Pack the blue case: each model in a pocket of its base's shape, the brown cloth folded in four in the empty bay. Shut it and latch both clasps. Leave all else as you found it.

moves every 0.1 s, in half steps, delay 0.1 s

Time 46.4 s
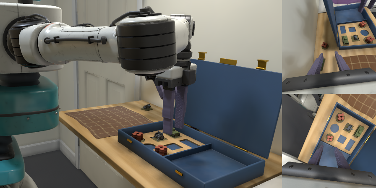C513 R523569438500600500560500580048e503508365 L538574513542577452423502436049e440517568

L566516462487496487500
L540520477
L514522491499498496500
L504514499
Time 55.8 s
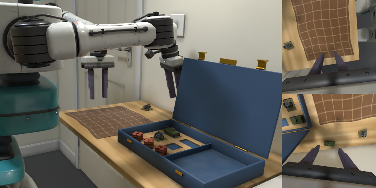C513 R538574530523597507469501595079e509507451 L454577549501600499416500446044e393492592

R513538507 L494500508
R504524501501500499500 L499500501
hold
hold
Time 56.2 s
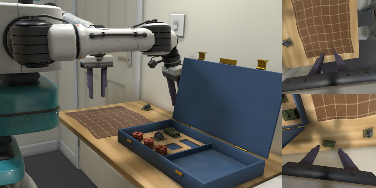C513 R539580530524597507469500595079e509510452 L453577550500600500416500445044e393492592

hold
R501508499
R501520499
R500534497501500501500
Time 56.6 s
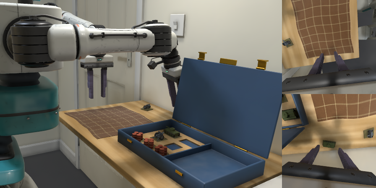C513 R540582530524597507469500595079e509511452 L453577550500600500416500445044e393492592

R500540497
R500532497
R501522499
R501510499
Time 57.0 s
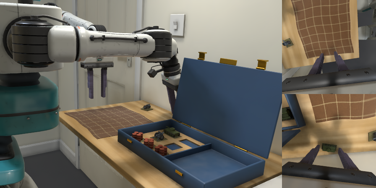C513 R540589530523597508469500595079e509514451 L454577550500600500416500445044e393492592

R500504500
hold
hold
R500500500500498500460
R500500500500498500460
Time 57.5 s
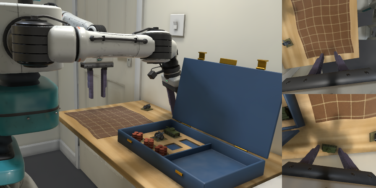C513 R540589530523597508468500595079e509515451 L454577550500600500416500445044e393492592

R500500500500500500460
R500500500500500500460
R500500500500500500460
R500500500500500500490
R500498500500500500490
R500488500500500500490
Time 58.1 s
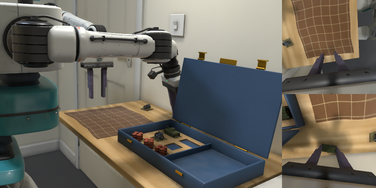C513 R540589530523597508468500595056e509515451 L454577550500600500416500445044e393492592

R500474500
R499452499
R493436496
R467444479
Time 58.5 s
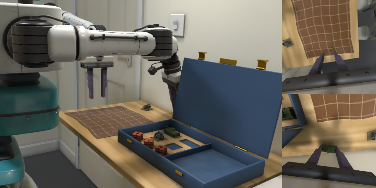C513 R539582530523597509468499595056e510510450 L454577550500600500416500445044e393492592

R442460459500498500500
R428480448500494500500
R422494442499494501500
R425502434499494501500
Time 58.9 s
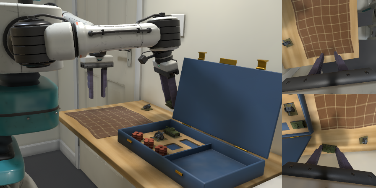C513 R526574521524597510465499594056e515505437 L454577550500600500416500445044e393492592

R438502424499492501500
R467502414497490503500
R497502407497490503500
R527502408499490501500
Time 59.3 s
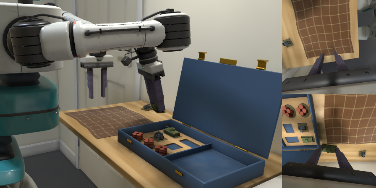C513 R516574503523597511459499591056e519504420 L453577550500600500416500445044e393492592

R546502411497488500500
R555502416497488500500
R556500418499488501500
R556500418499488501500e481500411
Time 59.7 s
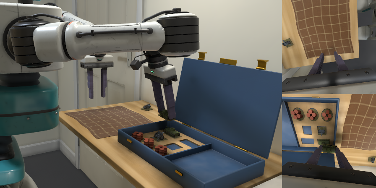C513 R526574484522597513451500587056e518506398 L454577550500600500416500445044e393492592

R555500419499490499500
R551504429499492499500
R542510440499492499500
R525518463
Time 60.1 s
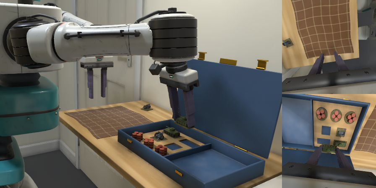C513 R538575467521597514444500583056e513507382 L453577550500600500416500445044e393492592

R511520486
R503514497
R500504500500500500500
hold
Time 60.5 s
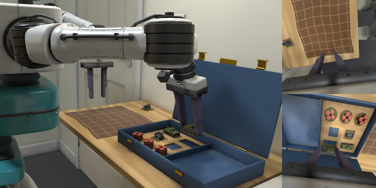C513 R540578464521597514443500582056e512508381 L454577550500600500416500445044e393492592

hold
R499508501
R499518501
R499528501501498501500
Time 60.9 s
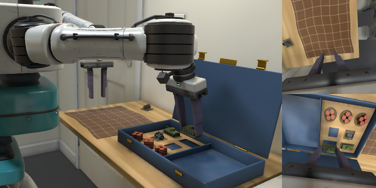C513 R540580464521597514443500582056e512509381 L454577550500600500416500445044e393492592

R497534500
R497530500
R499522501
R500514500
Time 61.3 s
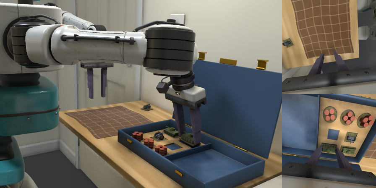C513 R540586464520597515443499582056e512511381 L454577550500600500416500445044e393492592

R500512500
hold
hold
hold
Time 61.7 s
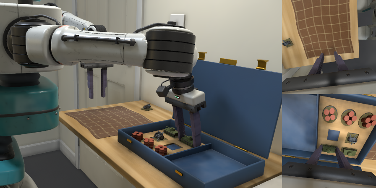C513 R540588464520597515443499582056e513512381 L454577550500600500416500445044e393492592

R500500500499500501510
R500500500499500501509
hold
hold
hold
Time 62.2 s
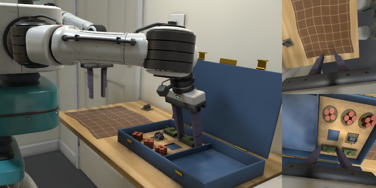C513 R540588464520597514443500582065e513512382 L454577550500600500416500445044e393492592

hold
R500494500
R500484500
R497464506
R493444513501504501500
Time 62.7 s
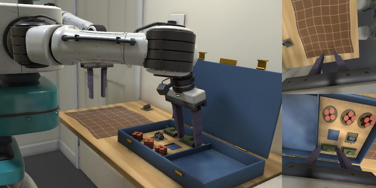C513 R540585464519597514443499582065e513510382 L454577550500600500416500445044e393492592

R479446535504512504496e509474523
R462470564506522508500
R454490584507530513493
R449498591509532514500
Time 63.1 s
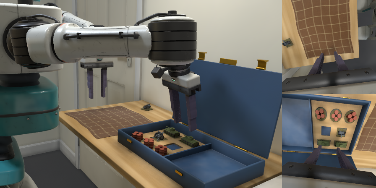C513 R533576475517597515453494588058e516507392 L453577550500600500416500445044e393492592

R448498592509532514497
R448498589509532514500
R449498588510532513496e507498575
R451498589510532513500e503498576
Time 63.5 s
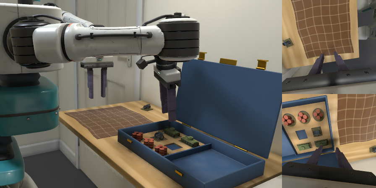C513 R522576495511598518478485596051e519507410 L454577550500600500416500445044e393492592

R455498591510530513500e499502575
R461498591510530513500
R468498589510532513500
R475496588510532513500
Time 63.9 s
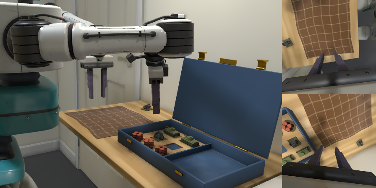C513 R512575515506597522503478597051e518508428 L454577550500600500416500445044e393492592

R480498585510532513497
R486498585510530513500
R492496585509530511500
R493496583509532511500
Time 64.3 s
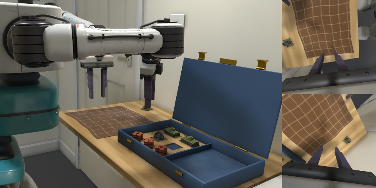C513 R508575534502596527529474592051e513510443 L454577550500600500416500445044e393492592

R495498582510532513500
R496498583511532511500
R497498582510530510500
R497502576510528510500
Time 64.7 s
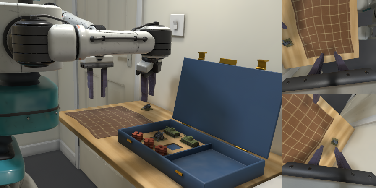C513 R507574553500594533554472580048e506512457 L454577550500600500416500445044e393492592

R499512558507522507500
R501520530504512504500
R501518510503504500500
hold
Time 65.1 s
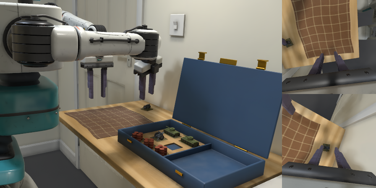C513 R506577563499593536565473571048e501515464 L453577550500600500416500445044e393492592

hold
hold
R503510500
R504520499
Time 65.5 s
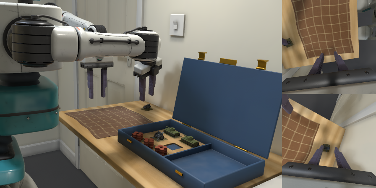C513 R506578563500593537565472571048e501515463 L454577550500600500416500445044e393492592

R503532497
R503540497
R501536499
R503524500
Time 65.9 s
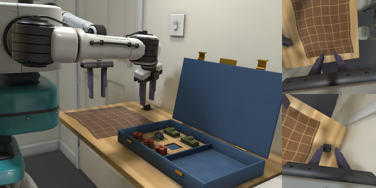C513 R507586563500593537565472571048e501519463 L454577550500600500416500445044e393492592

R500512500
hold
hold
hold
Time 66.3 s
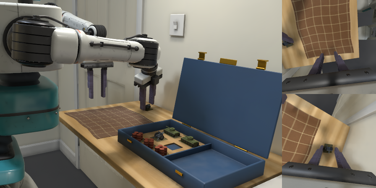C513 R507588563500593537565472571048e501520463 L454577550500600500416500445044e393492592

R500498500500500500460
R500498500500500500460
R500500500500500500460
hold
R500500500500500500464
